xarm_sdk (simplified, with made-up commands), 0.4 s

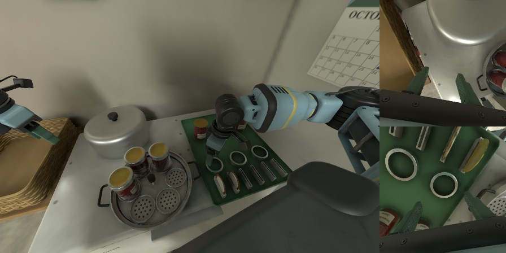R 414 -246 78, 5 3 -100, -54 84 0, 88. L 606 255 203, 13 -11 -99, -67 -74 -1, 58. Base. Camera 176 -34 498, 67 -30 -68, -41 -91 0
right.set_servo_cartesian([414.3, -246.2, 78.0, -179.8, 3.5, -147.3])
right.set_gripper_position(676)
left.set_servo_cartesian([605.8, 255.1, 202.7, -179.4, -9.8, -42.4])
left.set_gripper_position(448)
base.move(0.0, 0.0, 0.0)

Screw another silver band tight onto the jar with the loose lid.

right.set_servo_cartesian([401.0, -245.0, 69.4, -180.0, 0.5, -146.1])
left.set_servo_cartesian([605.5, 255.0, 203.2, -179.4, -9.8, -42.4])
base.move(0.0, 0.1, 0.0)
